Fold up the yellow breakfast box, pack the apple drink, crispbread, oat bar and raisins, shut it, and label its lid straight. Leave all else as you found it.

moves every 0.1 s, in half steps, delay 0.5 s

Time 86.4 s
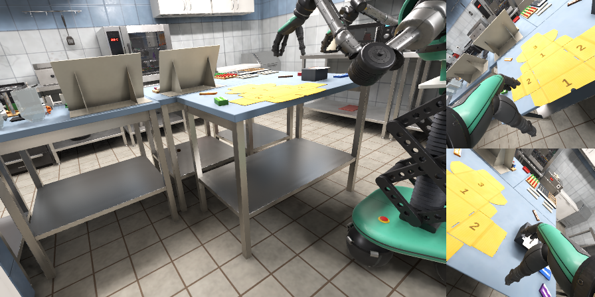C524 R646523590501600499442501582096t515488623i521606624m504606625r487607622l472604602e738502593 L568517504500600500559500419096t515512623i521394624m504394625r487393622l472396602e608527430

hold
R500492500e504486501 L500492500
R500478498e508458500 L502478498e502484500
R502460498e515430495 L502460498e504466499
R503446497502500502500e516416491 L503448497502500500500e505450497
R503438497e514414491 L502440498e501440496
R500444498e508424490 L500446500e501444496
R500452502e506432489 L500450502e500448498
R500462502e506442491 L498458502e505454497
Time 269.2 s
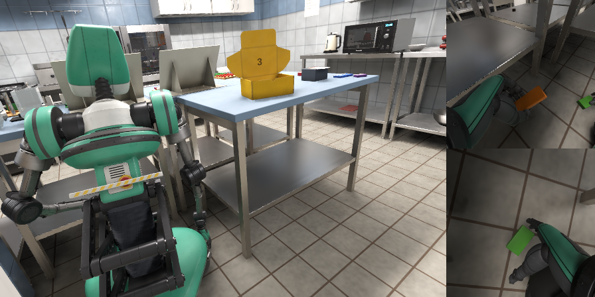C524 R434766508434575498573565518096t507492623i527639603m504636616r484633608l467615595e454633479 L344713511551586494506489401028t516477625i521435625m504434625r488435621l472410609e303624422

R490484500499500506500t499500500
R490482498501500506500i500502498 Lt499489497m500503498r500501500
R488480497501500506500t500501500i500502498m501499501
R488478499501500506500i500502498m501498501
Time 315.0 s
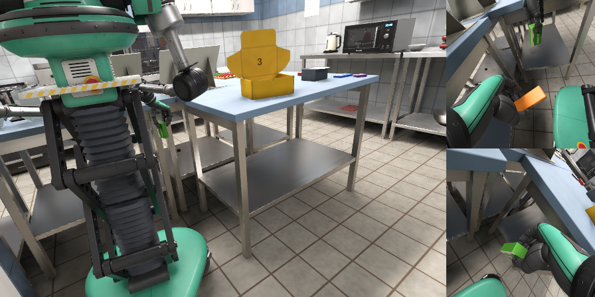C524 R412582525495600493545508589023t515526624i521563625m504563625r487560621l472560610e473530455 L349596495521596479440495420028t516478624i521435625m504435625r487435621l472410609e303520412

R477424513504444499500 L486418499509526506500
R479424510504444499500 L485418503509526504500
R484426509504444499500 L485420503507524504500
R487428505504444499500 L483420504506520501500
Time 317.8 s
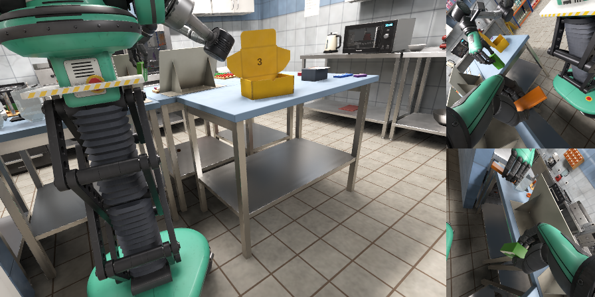C524 R407517527501600508402500520023t515526624i521563625m504563625r487560621l472560610e500503489 L337519498501600500402501482028t515478624i521435625m504435625r487435621l472410609e290497422

B465466505
B462464506
B460462506
B459460507
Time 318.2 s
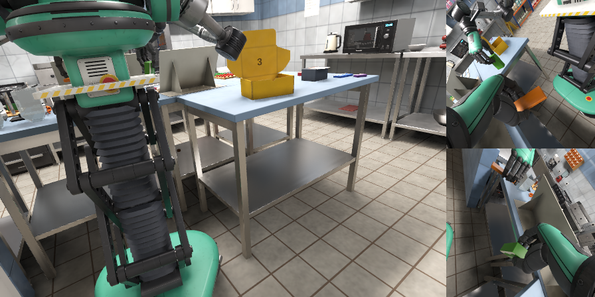C524 R418517521501600508402500519023t515526624i521563625m504563625r487560621l472560610e512503484 L350519491501600500402501481028t515478624i521435625m504435625r487435621l472410609e303497415

B459459507
B458459507
B458459507
B458459507
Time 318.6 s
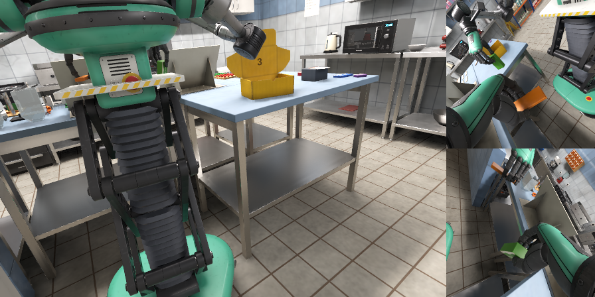C524 R436517512501600508401500517023t515526624i521563625m504563625r487560621l472560610e530503477 L368519481501600500402501479028t515478624i521435625m504435625r487435621l472410609e322497404

B459460507
B460461506
B461463506
B463465506
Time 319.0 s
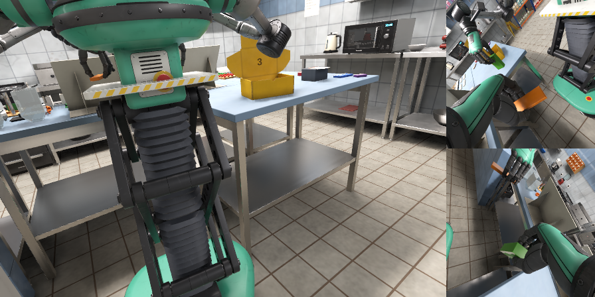C524 R456517503501600508401499515023t515526624i521563625m504563625r487560621l472560610e550503469 L388519470500600500403500478028t515478624i521435625m504435625r487435621l472410609e343497393

Rt498511498i500494499m500497499r501497499 B466467505
B469469505
B472472504
B475476504
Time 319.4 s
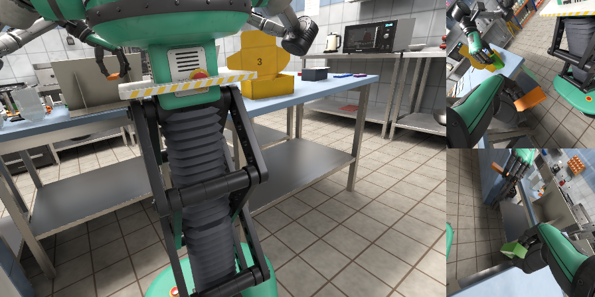C524 R475516494501600509401499513023t515526624i521563625m504563625r487560621l472560610e570503462 L408519460500600500403500476028t515478624i521435625m504435625r487435621l472410609e364497382

Lt501489498 B479480503
B482483503
B486487502
B490491502
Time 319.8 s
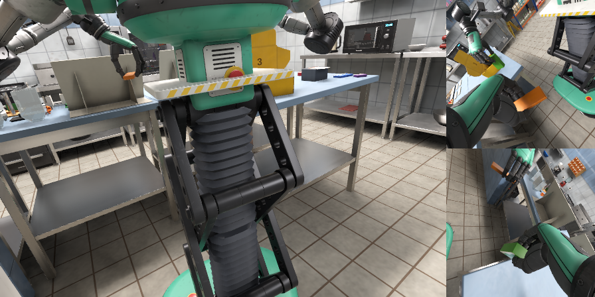C524 R490516488500600509401499512023t514525625i521563626m504563625r488560621l472560610e585503457 L423519453500600500403500474028t515478624i521435625m504435625r487435621l472410609e381497374

B495495501
B499497501
B501495501
B501490501
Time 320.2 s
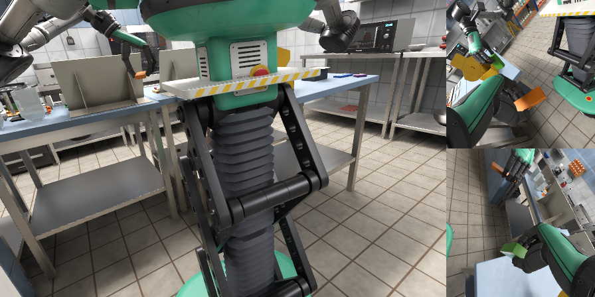C524 R499516484500600509401499511023t514525625i521563626m504563625r488560621l472560610e594503454 L433519448500600500404500474028t515478624i521435625m504435625r487435621l472410609e391497369

B501484502
B501478503
B502473505
Rt500512497r500498499 B502467505
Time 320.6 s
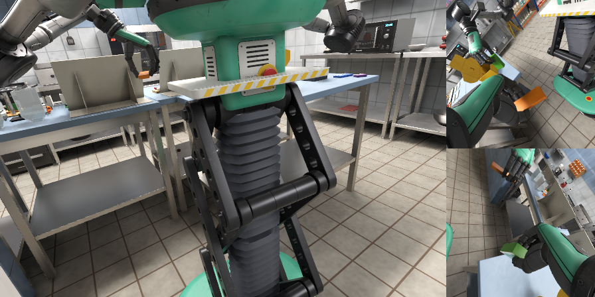C524 R500516483500600509401499511023t514525625i521563626m504563625r488560621l472560610e596503454 L434519448501600500404501473028t515478624i521435625m504435625r487435621l472410609e393497369

B503463506
B503458506
B504454507
B504449508
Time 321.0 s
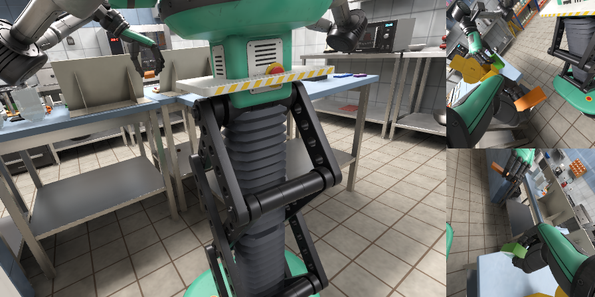C524 R506516487500600509401500510023t514525625i521563626m504563625r488560621l472560610e603503458 L441519451501600500404501473028t515478624i521435625m504435625r487435621l472410609e400497372

B504446509
B504442509
B505439509
B505437510
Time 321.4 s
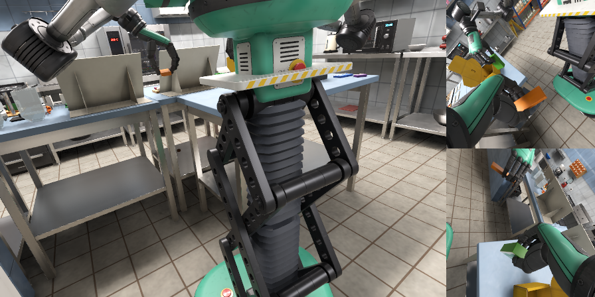C524 R518516495500600509400500508022t515526624i521563626m504563625r488561621l472560610e615503468 L453519458501600500404501471028t516478624i521435625m504435625r487435621l472410609e414497378

B505435510
B505433510
B506431510
B506431511
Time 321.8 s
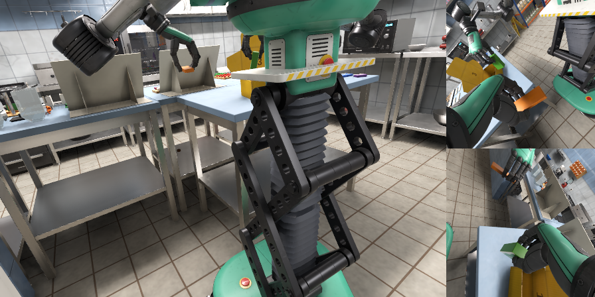C524 R536516507500600509400500506022t515526624i521563626m504563625r488561621l472560610e633503482 L471519468501600500405501469028t516478624i521435625m504435625r487435621l472410609e434497387

B506431511
B505431511
B505432510
B505433510
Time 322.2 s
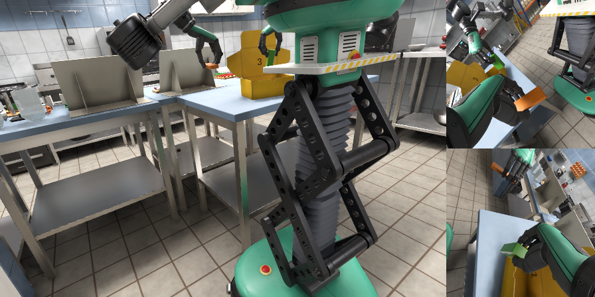C524 R555516521500600509400499503022t515526624i521563626m504563625r488561621l472560610e653503499 L492519481501600500406501466028t516478624i521435625m504435625r487435621l472410609e457497399

B505435510
B505436510
B505439509
B505442509
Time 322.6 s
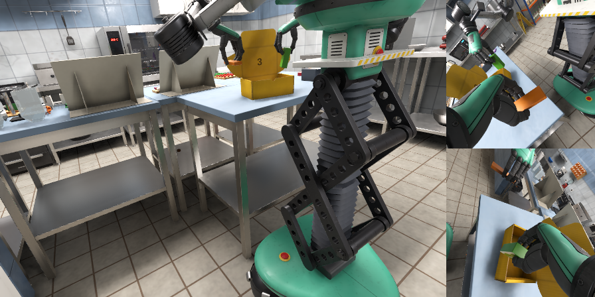C524 R575517537499600508400499500022t515526624i521563626m504563625r488561621l472560610e673503518 L513519494501600500407500463028t516478624i521435625m504435625r487435621l472410609e481497411

B504446509
B504450508
B503454507
B503458506
